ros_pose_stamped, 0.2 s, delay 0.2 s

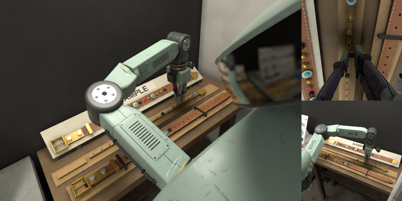R 653 -277 51, 0 -1 -100, -100 -6 0, 11. Base. Camera 139 205 576, 67 -44 -60, -60 -80 -8
pose: {position: {x: 0.6525, y: -0.2769, z: 0.0508}, orientation: {x: 0.727, y: -0.687, z: 0.003, w: 0.001}}
gripper: {position: 0.0111}
base: {forward: 0.0000, left: 0.0000, turn_left: 0.000}

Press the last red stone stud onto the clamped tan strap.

pose: {position: {x: 0.5914, y: -0.2046, z: 0.0615}, orientation: {x: 0.748, y: -0.664, z: 0.002, w: -0.001}}
gripper: {position: 0.0004}
